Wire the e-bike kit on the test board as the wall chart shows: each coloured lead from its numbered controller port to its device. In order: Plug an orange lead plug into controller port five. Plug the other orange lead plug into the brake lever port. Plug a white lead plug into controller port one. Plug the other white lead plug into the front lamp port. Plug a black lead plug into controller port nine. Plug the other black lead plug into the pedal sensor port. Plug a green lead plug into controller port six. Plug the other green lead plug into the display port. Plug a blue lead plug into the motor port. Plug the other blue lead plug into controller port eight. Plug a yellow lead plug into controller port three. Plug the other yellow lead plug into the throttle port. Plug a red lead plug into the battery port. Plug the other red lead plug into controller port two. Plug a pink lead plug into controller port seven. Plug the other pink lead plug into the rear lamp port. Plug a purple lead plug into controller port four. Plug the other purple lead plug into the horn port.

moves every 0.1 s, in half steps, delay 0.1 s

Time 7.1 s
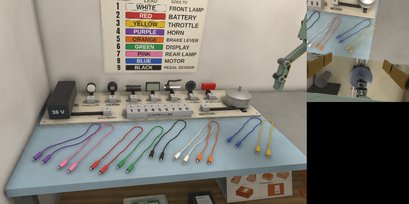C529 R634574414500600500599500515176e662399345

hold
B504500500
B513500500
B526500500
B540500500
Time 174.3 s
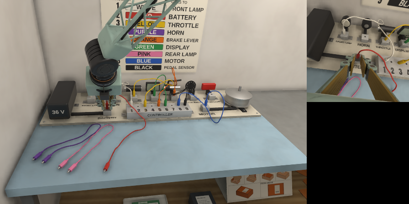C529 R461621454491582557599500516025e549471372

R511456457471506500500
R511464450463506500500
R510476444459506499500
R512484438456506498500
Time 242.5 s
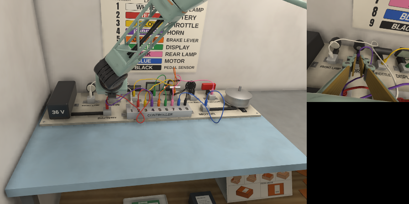C529 R462623485488563577599500516011e548487383

R500508500
hold
R500506500
R500502500
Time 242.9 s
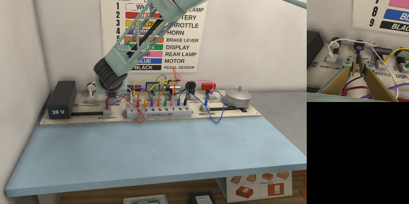C529 R462623485488563577599500515011e548487383

R502496500
R502488500
R500484500
hold
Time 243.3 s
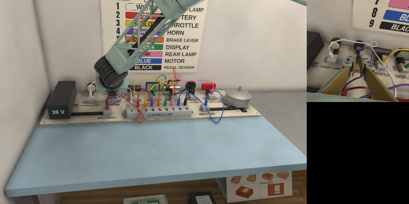C529 R462621485487563577599500516011e548486383

R500496502
hold
R500498500
hold
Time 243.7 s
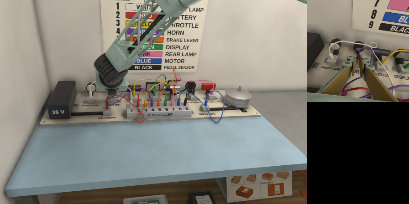C529 R462620485488563576599500516011e549485383

R500500500498500499500
R500500500489500498500
R500500500479500497500
R498500500481500498500
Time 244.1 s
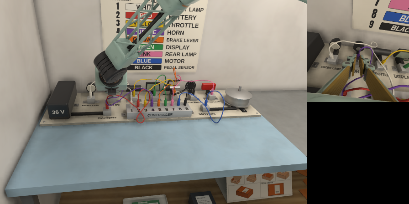C529 R462621485489568573599500515011e549484384

R498502500
R498510500
R500514500
R500516500
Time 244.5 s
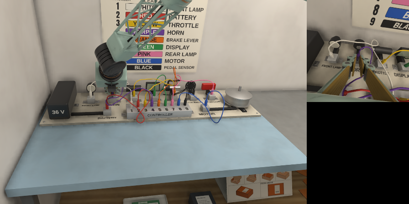C529 R462622486489571569599500515011e550484385

R500518498
R500522500
R500524500
hold
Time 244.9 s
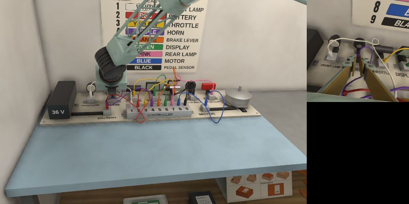C529 R462624485489570570599500515011e550486385

hold
R500506500
R500500500
R500498500
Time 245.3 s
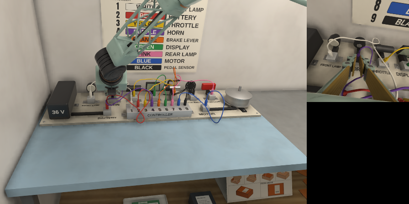C529 R462624485489571570599500515011e549486386

hold
hold
R500500500502500500510
R500500500500500498509
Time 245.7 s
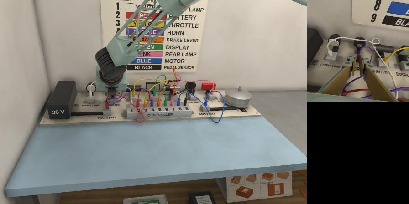C529 R462624485489571570599500516011e550486386

hold
hold
hold
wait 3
R500492492
